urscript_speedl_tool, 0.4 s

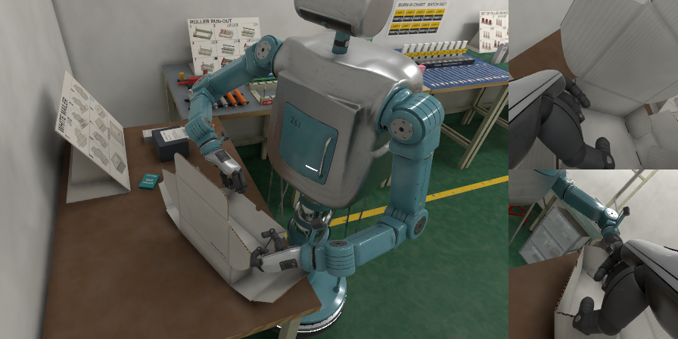R -12 679 741, 22 94 -26, 60 -34 -72, 17, tips 18 24 106, 17 70 107, 6 43 75. L 40 676 553, -60 23 77, 73 -24 64, 34, tips 15 -14 109, 15 -81 110, 5 -43 74. Base. Camera 766, 4 62 78, 100 -7 0

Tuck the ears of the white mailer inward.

speedl(in_tool([-0.115, 0.000, 0.009, 0.00, 0.00, 0.00]), a=5) # right
rq_move(209) # right
set_thumb([0.000, 0.002, -0.002]) # right
set_index([0.000, 0.000, 0.000]) # right
set_middle([0.000, 0.000, 0.000]) # right
speedl(in_tool([-0.001, -0.003, 0.004, 0.08, 0.01, 0.04]), a=5) # left
rq_move(159) # left
set_thumb([0.000, 0.000, 0.000]) # left
set_index([0.000, 0.000, 0.000]) # left
set_middle([0.002, 0.000, 0.000]) # left
set_base([0.000, 0.000, 0.000])
